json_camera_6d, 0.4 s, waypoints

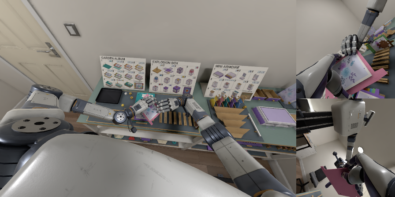R 68 78 636, -93 30 23, -24 -2 -97, 0, tips 16 42 124, 22 55 126, 5 54 125, -13 49 121, -28 50 109. L 8 68 684, 45 12 88, -67 70 25, 96, tips 15 26 115, 21 -119 115, 4 -120 116, -12 -120 113, -28 -116 93. Base. Head 21 55. Camera 771, 0 -58 -82
{"right": {"position": [0.068, 0.078, 0.636], "rotation": [0.288, 0.953, -0.097, -0.244, -0.024, -0.969], "gripper": 0.000, "thumb": [0.016, 0.042, 0.124], "index": [0.022, 0.055, 0.126], "middle": [0.005, 0.054, 0.125], "ring": [-0.013, 0.049, 0.121], "little": [-0.028, 0.050, 0.109]}, "left": {"position": [0.008, 0.068, 0.684], "rotation": [0.589, 0.702, -0.400, -0.669, 0.701, 0.246], "gripper": 0.096, "thumb": [0.015, 0.026, 0.115], "index": [0.021, -0.119, 0.115], "middle": [0.004, -0.120, 0.116], "ring": [-0.012, -0.120, 0.113], "little": [-0.028, -0.116, 0.093]}, "base": [0.000, 0.000, 0.000], "head": [0.364, 0.958]}

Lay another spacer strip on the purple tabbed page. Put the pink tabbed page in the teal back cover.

{"right": {"position": [0.068, 0.078, 0.636], "rotation": [0.287, 0.953, -0.096, -0.244, -0.024, -0.970], "gripper": 0.000, "thumb": [0.016, 0.081, 0.100], "index": [0.018, 0.027, 0.110], "middle": [0.005, 0.043, 0.119], "ring": [-0.012, 0.046, 0.119], "little": [-0.028, 0.050, 0.109]}, "left": {"position": [0.010, 0.070, 0.683], "rotation": [0.589, 0.702, -0.400, -0.669, 0.702, 0.245], "gripper": 0.096, "thumb": [0.015, 0.021, 0.117], "index": [0.021, -0.117, 0.117], "middle": [0.004, -0.119, 0.116], "ring": [-0.012, -0.115, 0.117], "little": [-0.028, -0.112, 0.096]}, "base": [0.000, 0.000, 0.000], "head": [0.363, 0.958]}
